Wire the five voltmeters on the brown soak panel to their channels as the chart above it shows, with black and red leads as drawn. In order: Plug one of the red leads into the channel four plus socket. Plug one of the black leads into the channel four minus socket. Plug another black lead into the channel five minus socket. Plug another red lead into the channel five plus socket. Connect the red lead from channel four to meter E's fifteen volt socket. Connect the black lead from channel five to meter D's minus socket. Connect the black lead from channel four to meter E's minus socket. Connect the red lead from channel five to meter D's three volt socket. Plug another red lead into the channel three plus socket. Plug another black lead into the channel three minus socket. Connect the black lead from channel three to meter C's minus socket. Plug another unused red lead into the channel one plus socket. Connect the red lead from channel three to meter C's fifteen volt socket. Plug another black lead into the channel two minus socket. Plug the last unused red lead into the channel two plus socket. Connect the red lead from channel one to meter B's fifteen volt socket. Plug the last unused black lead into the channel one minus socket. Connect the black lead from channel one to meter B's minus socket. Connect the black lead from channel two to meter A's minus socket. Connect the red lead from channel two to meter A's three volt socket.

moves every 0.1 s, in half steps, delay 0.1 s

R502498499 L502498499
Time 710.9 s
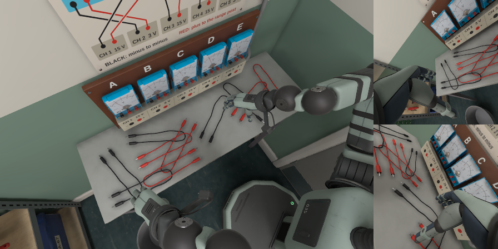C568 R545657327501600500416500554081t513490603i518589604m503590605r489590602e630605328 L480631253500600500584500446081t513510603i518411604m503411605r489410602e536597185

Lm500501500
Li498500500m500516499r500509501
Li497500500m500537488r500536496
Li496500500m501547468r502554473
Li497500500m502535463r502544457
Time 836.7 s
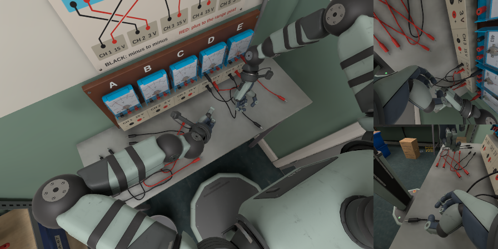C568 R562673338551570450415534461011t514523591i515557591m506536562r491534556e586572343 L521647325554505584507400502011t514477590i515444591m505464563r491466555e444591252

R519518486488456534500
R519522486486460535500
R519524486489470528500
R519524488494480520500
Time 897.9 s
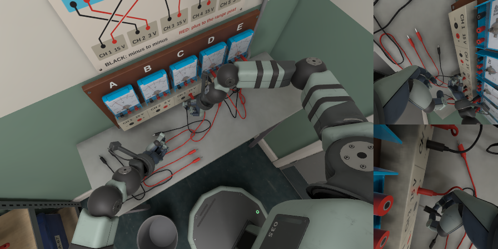C568 R497678342414549514549587495002t514528591i516546592m505538553r491536547e586613336 L482647303554505584507400502012t514478590i515444592m505463562r492467555e448608196

R499496506e493508497
R500498507506504494500
R501496509510508494500
R503496508507512503500
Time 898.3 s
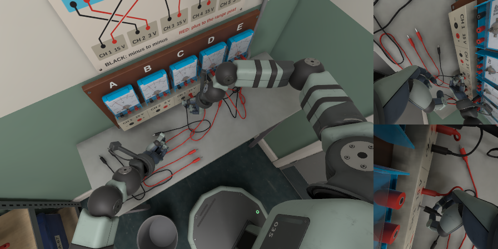C568 R497677343415551516551586498002t513528591i516546592m505538553r491536547e585614336 L482647303554505584507400502012t514478590i515444592m505463562r492467555e448608196

R504494510501514513500t503511495
R504494510500512512500t503513493i502489493
Rt504514492i503487492
Rt504516491i503486491
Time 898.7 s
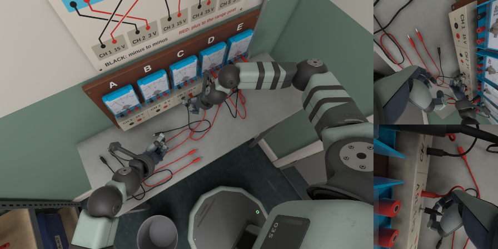C568 R497676344414546523546589496002t512528591i516546592m505538553r491536547e587614335 L482647303554505584507400502012t514478590i515444592m505463562r492467555e448608196

Rt505518490i503484490 L499500498
Rt505519488i504483488
R502496506499502503500
R501496513498508508500
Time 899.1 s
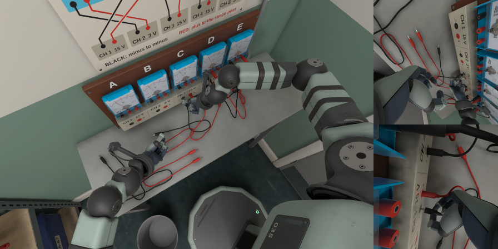C568 R497676344414546523546589496002t512528591i516546592m505538553r491536547e587614335 L482647303554505584507400502012t514478590i515444592m505463562r492467555e448608196

R500496519502510506500
R498494523507508493500
R497494521512504481500
R493492523516502476500
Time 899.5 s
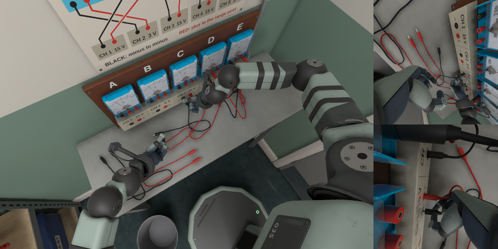C568 R497676346416547527547588496001t509529591i516546592m505538553r491536547e587614335 L482647302554505584507400502012t514478590i515444592m505463562r492467555e448608196

R493492523
R491492523500502504500
R492494521493502516500
hold
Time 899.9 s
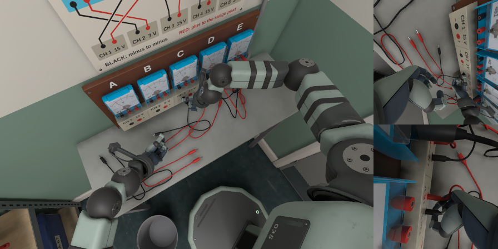C568 R497676348419550529552585498000t508529590i516546592m505538553r491536547e581614336 L482647302554505584507400502012t514478590i515444592m505463562r492467555e449608196

R496492517
hold
hold
R498496508t508517491i503484490m500500501 L497500499
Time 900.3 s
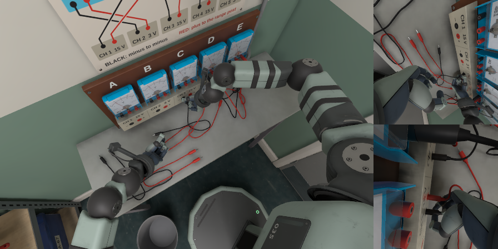C568 R497676348417549528550587497000t508529590i516546592m505538553r491536547e583614336 L482647302554505584507400502012t514478590i515444592m505463562r492467555e449608196

R501498502t507510495i502492494m500499504r500499503 L492500495
R502498496t505500499i500503499m500500505r500498506 L486500492
R504498495t504496500i499508500m500499507r500499506 L483498487e499504487
R506498494t505496500i498508500m500499506r500499506 L480498484
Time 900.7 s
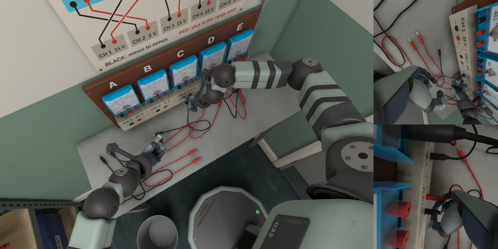C568 R497676348417548529549587497002t511528590i517548591m505537557r491535551e584614336 L479647302554505584507400502012t514478590i515444592m505463562r492467555e448608195

R509498492t505497500i498506500m500500504r500499506 L480498484
R515492490t503498500i498504500m500500502r500499505 L482498486
R525486487t500498500i498504500r500500501 L479498485
R538480478t499498500i500502500r500500499e531494500 L479500485
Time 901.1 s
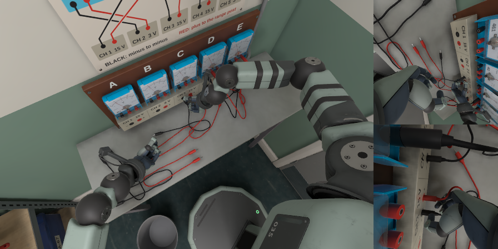C568 R499675346417548529549587497009t516524590i514556591m505536562r492533558e586613336 L475647299554505584507400502012t514478590i515444592m505463562r492467555e448608192

R546476468502498499500i500499500r500500498 L482498486
R538478459510488496500t499499500i500499500 L485498488
R522484456517478494500i500499500 L489498490
R502492461525468491500 L493500493
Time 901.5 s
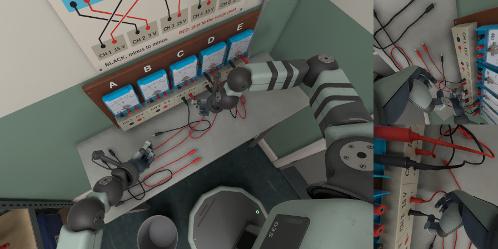C568 R507671340416548526550586504011t515523590i514557591m505536562r492534556e592611336 L471647297554505584507400502012t514478590i515444592m505463562r492467555e447607189

R487498468530462491500
R481500474531458490500
R479500478533458489500 L502498499
R477500479533458489500e475516497
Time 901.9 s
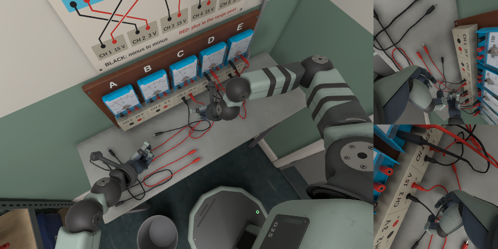C568 R505671333414550513551579535011t514522590i514556591m505536562r492534556e590611336 L470647296554505584507400502012t514478590i515444592m505463562r492467555e447607189

R476502480533460489500e473518495
R475502483533460489500e477514498
R473502484533460489500e480510498
R473504484531460490500e486508497
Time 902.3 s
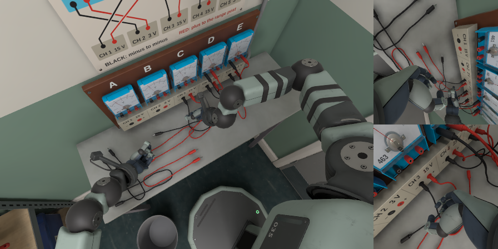C568 R499672329417555500541562567011t514522590i514556591m505536562r492534556e585614335 L471647296554505584507400502012t514478590i515444592m505463562r492467555e447607189

R472504482531460490500e489506497
R473504484533458489500e491506496
R472502485533458489500
R470504483530460488500
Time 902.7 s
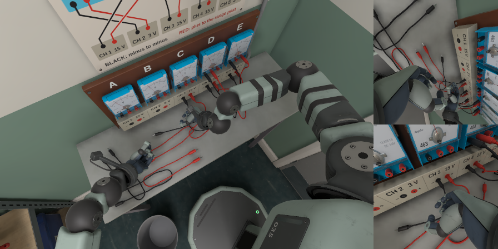C568 R494673326423564489522541588011t514522590i514556591m505536562r492534556e582616335 L471647296554505584507400502012t514478590i515444592m505463562r492467555e447607189

R470504483530460491500
R468506483531460490500
R469508484531460490500
R463510483531458490500
